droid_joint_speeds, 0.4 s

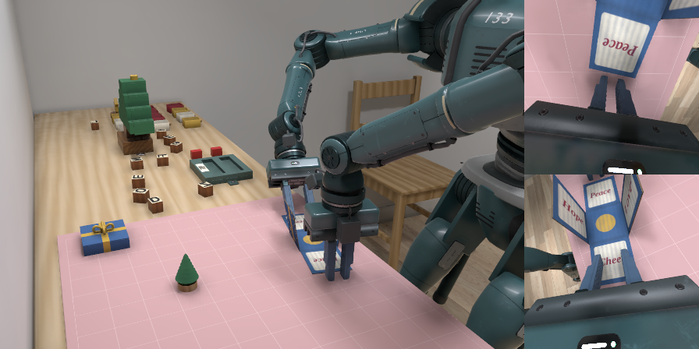R joints 78 40 -111 98 -60 25 -59, 436 -31 22, 3 73 -68, 100 -5 0, 31. L joints 96 36 -124 101 -91 60 -28, 440 180 17, 0 1 -100, -100 3 0, 15. Torso joints 407. Base. Camera 724 819 462, -22 -90 -37, -97 23 0

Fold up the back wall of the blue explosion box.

[0.01, 0.00, -0.01, 0.01, -0.01, -0.01, 0.01, 0.72, 0.04, 0.01, 0.02, 0.04, 0.03, 0.04, -0.01, 0.86, 0.000, 0.000, 0.000, 0.000]
